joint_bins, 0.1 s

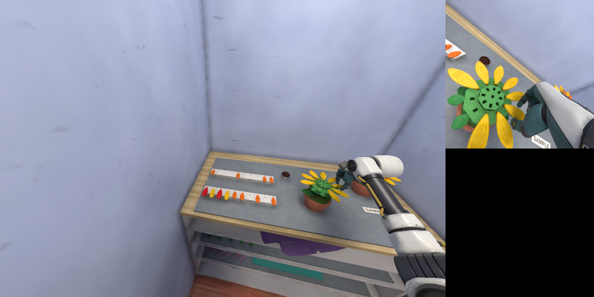R joints 27 57 73 47 -69 6, 487 -647 167, 0 0 -100, 93 -37 0, 14, tips 15 26 124, 16 67 125, 7 45 66, -10 42 59, -21 40 54. Torso joints 393. Base. Head -10 31. Camera 87 -22 678, 84 -14 -53, -17 -99 0

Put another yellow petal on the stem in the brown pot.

128 128 128 128 128 128 45 128 128 128 128 129 128 128 128 128 128 128 129 128 128 129 128 128 128 128 128 128
